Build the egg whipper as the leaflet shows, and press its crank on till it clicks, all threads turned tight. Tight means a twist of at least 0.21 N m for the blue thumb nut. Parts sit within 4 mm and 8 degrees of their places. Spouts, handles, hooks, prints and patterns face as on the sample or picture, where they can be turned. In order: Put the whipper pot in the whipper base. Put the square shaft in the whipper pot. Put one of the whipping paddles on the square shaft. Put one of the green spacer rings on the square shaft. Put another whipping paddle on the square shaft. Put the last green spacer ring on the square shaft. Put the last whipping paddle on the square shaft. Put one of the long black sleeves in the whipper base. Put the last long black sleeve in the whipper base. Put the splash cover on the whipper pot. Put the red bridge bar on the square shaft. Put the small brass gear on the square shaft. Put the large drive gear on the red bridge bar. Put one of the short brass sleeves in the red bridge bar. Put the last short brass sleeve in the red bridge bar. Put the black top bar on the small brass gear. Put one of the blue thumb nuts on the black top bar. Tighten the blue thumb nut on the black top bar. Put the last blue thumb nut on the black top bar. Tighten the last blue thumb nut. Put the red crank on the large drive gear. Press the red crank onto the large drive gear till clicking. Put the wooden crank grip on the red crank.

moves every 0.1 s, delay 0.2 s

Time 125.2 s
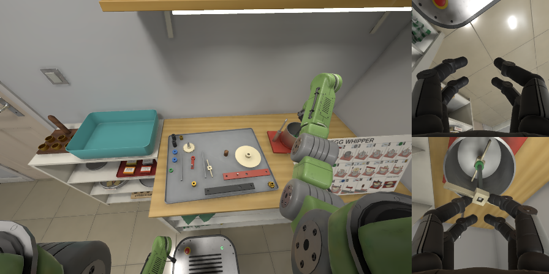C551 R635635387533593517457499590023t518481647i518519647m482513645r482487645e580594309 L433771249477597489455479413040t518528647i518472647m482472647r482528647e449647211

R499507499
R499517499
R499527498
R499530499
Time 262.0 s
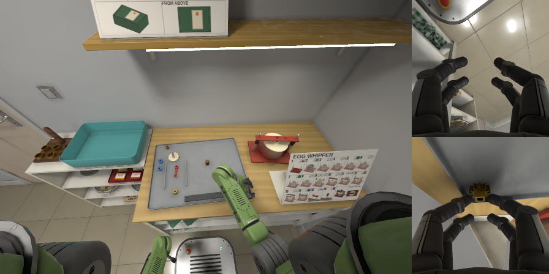C551 R557697316563578500500500600019t519483646i518518646m482518647r482483647e547635246 L434771249477597489455479413040t518528647i518472647m482472647r482528647e450647212

Rt500503499i500496499m500496499r500505499
Rt500506498i500492497m500492497r500508497
hold
Rt500506498i500492497m500494498r500506498
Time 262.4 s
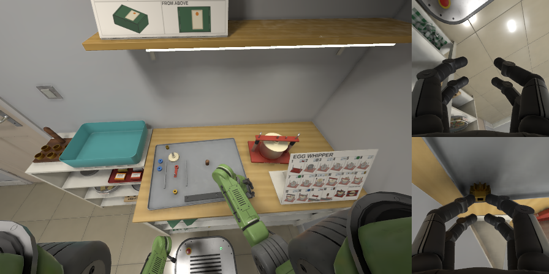C551 R557697316563578500500500600014t519486646i518515646m482512646r482488646e547635246 L434771249477597489455479413040t518528647i518472647m482472647r482528647e450647212

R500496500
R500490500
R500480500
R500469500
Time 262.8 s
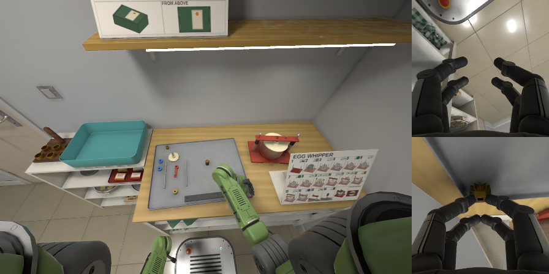C551 R557696316563578500500500600012t519487646i518515646m482507644r482493644e547634246 L434771249477597489455479413040t518528647i518472647m482472647r482528647e450647212

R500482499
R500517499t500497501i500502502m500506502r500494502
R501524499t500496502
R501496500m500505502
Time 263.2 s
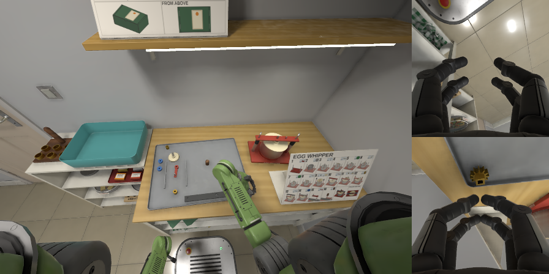C551 R557689316563578500500500600000t519491645i518508644m482507644r482493644e547633246 L434771250477597489455479413040t518528647i518472647m482472647r482528647e450647212

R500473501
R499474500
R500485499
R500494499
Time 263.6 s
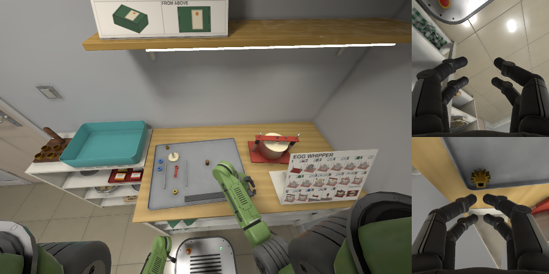C551 R557687316563578500500500600009t519487647i518512646m482513646r482488646e547631245 L434771249477597489455479413040t518528647i518472647m482472647r482528647e450647212

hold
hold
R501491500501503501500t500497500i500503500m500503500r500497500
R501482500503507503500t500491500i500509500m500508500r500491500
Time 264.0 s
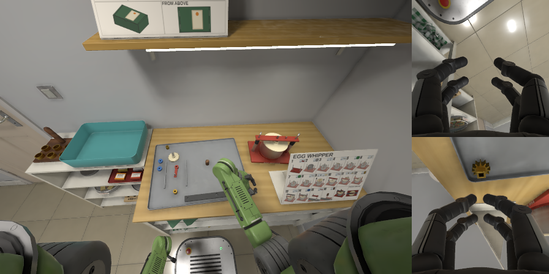C551 R557685316563578500500500600009t519487647i518512647m482513646r482488646e547631245 L434771250477597489455479413040t518528647i518472647m482472647r482528647e450647212

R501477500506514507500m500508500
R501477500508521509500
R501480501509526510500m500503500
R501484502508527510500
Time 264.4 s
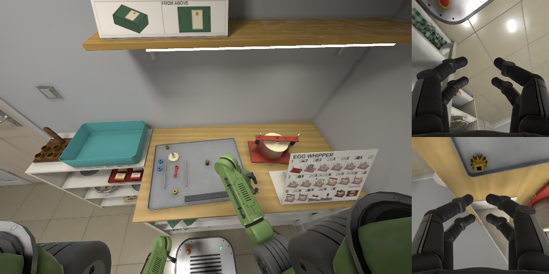C551 R557678316557582496515494599024t519479647i518520647m482519646r482480646e547627246 L434771249477597489455479413040t518528647i518472647m482472647r482528647e450647212

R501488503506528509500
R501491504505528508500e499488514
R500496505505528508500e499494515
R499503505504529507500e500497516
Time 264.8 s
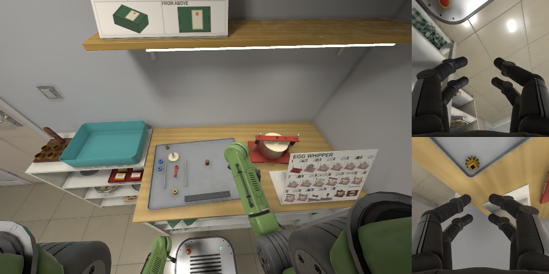C551 R556672317542590486553489584027t519478647i518521647m482521646r482479646e546620251 L434771250477597489455479413040t518528647i518472647m482472647r482528647e450647212

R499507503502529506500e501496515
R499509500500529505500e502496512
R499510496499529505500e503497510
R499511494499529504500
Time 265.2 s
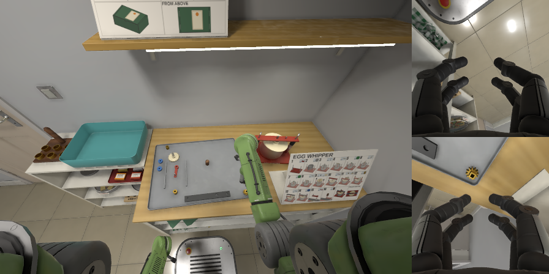C551 R556674318525594476583492555027t519478647i518521647m482521646r482479646e547619257 L434771249477597489455479413040t518528647i518472647m482472647r482528647e450647212

R499513491498529503500
R499513490497527502500
R499512489497520502500
R499510491497513501500
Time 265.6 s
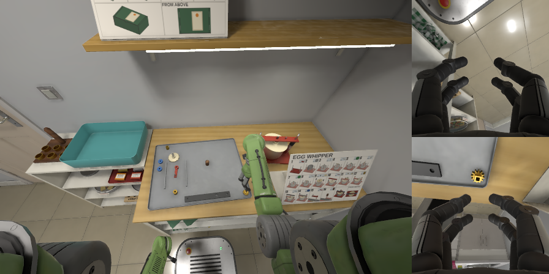C551 R555679315507594466599498516027t519478647i518521647m482521646r482479646e548617259 L434771249477597489455479413040t518528647i518472647m482472647r482528647e450648213

R499507494498507501500
hold
hold
hold
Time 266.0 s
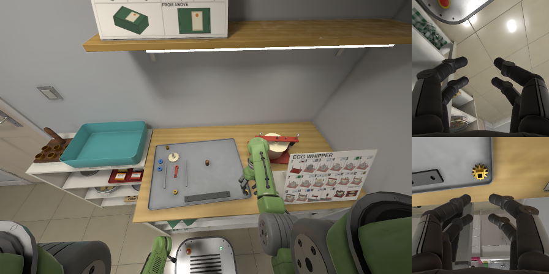C551 R554683312499593462600500499027t519478647i518521647m482521646r482479646e548617259 L434771249477597489455479413040t518528647i518472647m482472647r482528647e450648213

R501505500500499499500t500502499i500497499m500498499r500502499
R502511501500498499500t500505498i500492498m500493498r500507498
R501516501501496500500t500501500i500498500m500499500r500501500
R500520501501494500500t500503500i500495499m500495499r500505499e499516499
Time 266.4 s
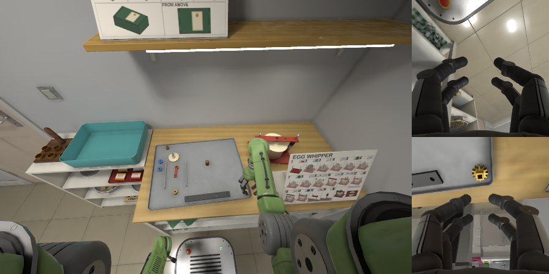C551 R554685312501593462600500501023t519480646i518519646m482519646r482481646e548618260 L434771249477597489455479413040t518528647i518472647m482472647r482528647e450648213

R500525500t500499501i500503501m500502501r500498501e499519500 Le500503497
R501527500500498500500r500498501e500518501 Le500501499
R500521499
R500514499
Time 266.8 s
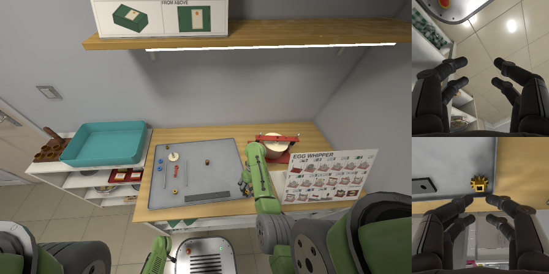C551 R555694313502593462600500506020t519481646i518518646m482518646r482482646e548624260 L434771249477597489455479413040t518528647i518472647m482472647r482528647e450647212

R500507500
hold
hold
Rt500502500i500498500m500498500r500502500
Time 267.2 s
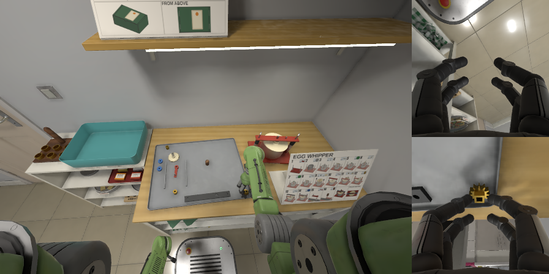C551 R555698313502593462600500506022t519481646i518519646m482519646r482481646e548626261 L434771249477597489455479413040t518528647i518472647m482472647r482528647e450647212

Rt500504500i500496500m500496500r500504500
Rr500505500
Rt500504500i500496500m500496500r500505500
Rt500499500i500501500m500496500r500505500
Rt500501500i500499500m500499500r500501500
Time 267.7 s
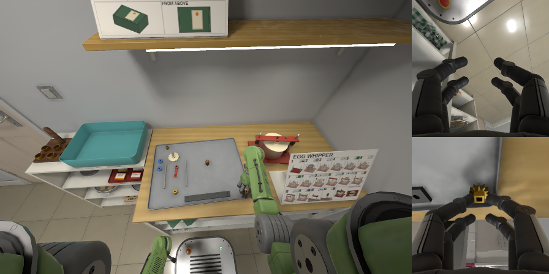C551 R555698313502593463600500506018t519484647i518517647m482515646r482485646e548626261 L434771249477597489455479413040t518528647i518472647m482472647r482528647e450647212

Rt500504499i500494498m500496499r500504499
Rt500507498i500490497m500493497r500507497
hold
Rm500496498
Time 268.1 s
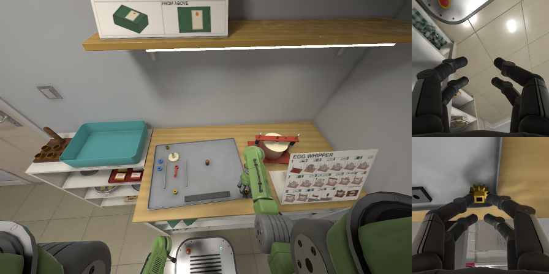C551 R555698313502593463600500506018t519484647i518517647m482511645r482489646e548626261 L434771249477597489455479413040t518528647i518472647m482472647r482528647e450647212

R500498499
R500493499
R500486499
R500474500
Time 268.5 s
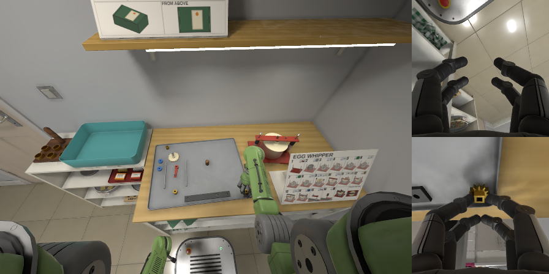C551 R555697313502593463600500506017t519484647i518517647m482508644r482493644e548626260 L434771249477597489455479413040t518528647i518472647m482472647r482528647e450647212

R500471500
R500498499
R500526499
R500512500
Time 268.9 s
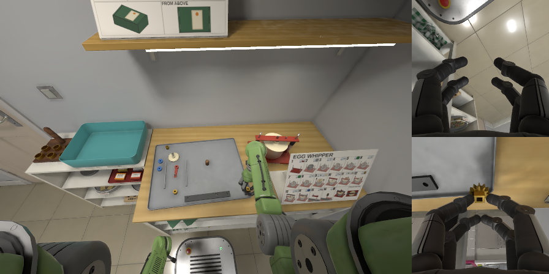C551 R555690313503593463600500506017t519484647i518517647m482508644r482493644e548622260 L434771250477597489455479413040t518528647i518472647m482472647r482528647e450647212

R500481501e500494498
R500471500
R500479498
R500489498
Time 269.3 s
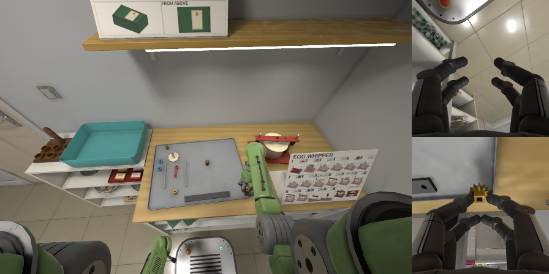C551 R555689313503593463600500506017t519484647i518517647m482508644r482493644e548622259 L433771249477597489455479413040t518528647i518472647m482472647r482528647e450647212

hold
hold
hold
R500507500
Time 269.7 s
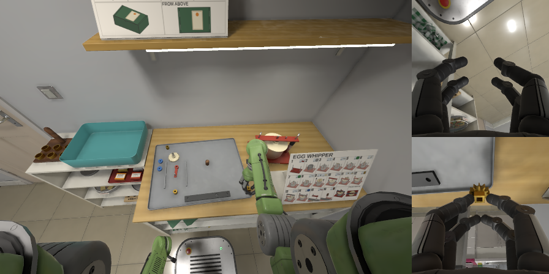C551 R555686313502593463600500506017t519484647i518517647m482508644r482493644e548620260 L434771250477597489455479413040t518528647i518472647m482472647r482528647e450647212

R499515499
R499523499
R500525500
R501513499
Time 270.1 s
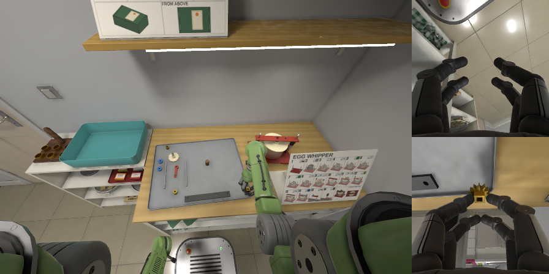C551 R554691313502593462600500506017t519484647i518517647m482508644r482493644e548623260 L434771249477597489455479413040t518528647i518472647m482472647r482528647e450647212

R500495499
R500479500
R500475499
R500491499
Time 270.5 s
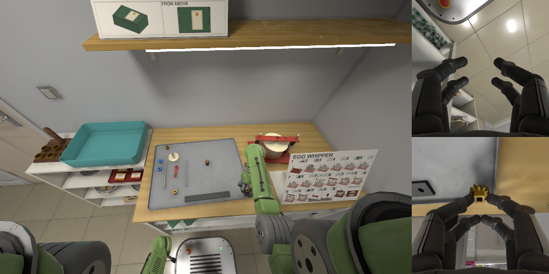C551 R555692313502593463600500506017t519484647i518517647m482508644r482493644e548623260 L433771249477597489455479413040t518528647i518472647m482472647r482528647e450647212

R500511499
R500522500
R500522500e500515501 Le501500500
R500517500
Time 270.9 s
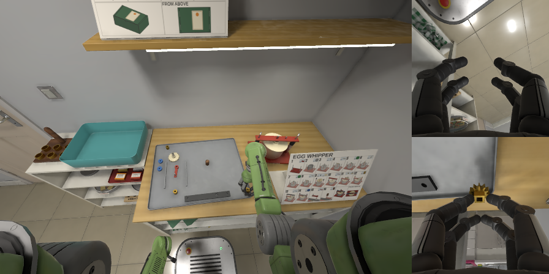C551 R555693313502593462600500506017t519484647i518517647m482508644r482493644e548624261 L434771250477597489455479413040t518528647i518472647m482472647r482528647e450647212

R500510499
R500504499t500504498i500493497m500503501r500497501
Rt500499499i500499499m500508502r500491502
Rt500496500i500503500m500512503r500487503
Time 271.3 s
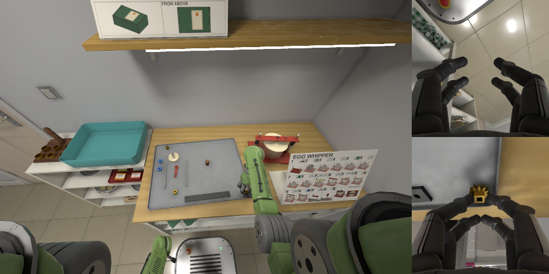C551 R555698313502593462600500506018t519484647i518517647m482508644r482493644e548627260 L433771249477597489455479413040t518528647i518472647m482472647r482528647e450647212

Rt500496500i500504500r500489502
hold
hold
hold
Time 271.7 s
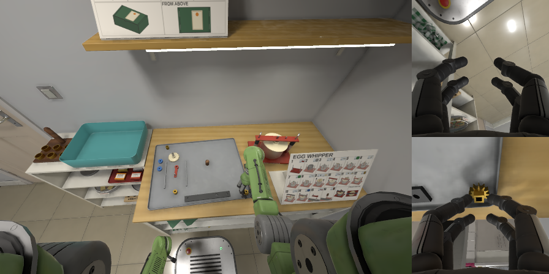C551 R555698313502593463600500506024t519480647i518520647m482519647r482481647e548627260 L434771249477597489455479413040t518528647i518472647m482472647r482528647e450647212

Rm500501500
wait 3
R499499499
R499498499t500503500i500497500m500497500r500503500
R499498499t500503499i500496499m500496499r500504499
Rt500506498i500491497m500491497r500509497
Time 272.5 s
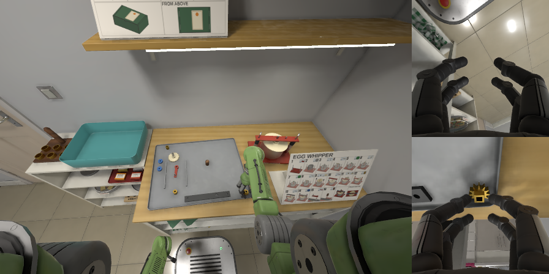C551 R554698313502593463600500506025t519480647i518520647m482520647r482480647e548627260 L434771249477597489455479413040t518528647i518472647m482472647r482528647e450647212

Rt500501500i500498500m500499500r500501500
Rt500503500i500495499m500496499r500504499
Rt500504500i500495499m500495499r500505499
Rt500499501i500502501m500502501r500498501
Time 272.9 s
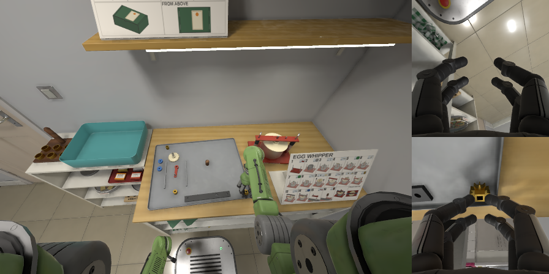C551 R554698313502593463600500506016t519484646i518515646m482515646r482485646e548627260 L434771249477597489455479413040t518528647i518472647m482472647r482528647e450647212

R500501499
Ri500504502
R500501499i500502501
Ri500501500
